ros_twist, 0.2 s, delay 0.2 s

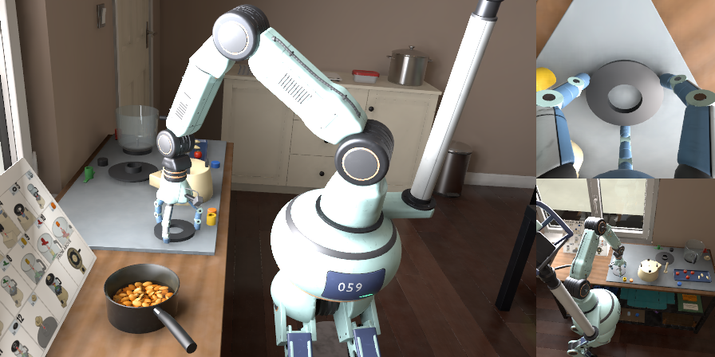R -279 -411 26, 0 -1 -100, 17 -99 1, 107, tips 0 -63 147, 53 29 147, -54 30 147. Base. Camera 912 -443 694, -90 21 -39, 20 98 9

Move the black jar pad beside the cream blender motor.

twist: {linear: {x: -0.016, y: 0.005, z: 0.147}, angular: {x: 0.00, y: 0.00, z: -0.25}}
gripper: {position: 0.092}
thumb: {thumb_x: 0.000, thumb_y: 0.000, thumb_z: 0.000}
index: {index_x: 0.000, index_y: 0.000, index_z: 0.000}
middle: {middle_x: 0.000, middle_y: 0.000, middle_z: 0.000}
cmd_vel: {linear: {x: 0.000, y: 0.000}, angular: {z: 0.00}}
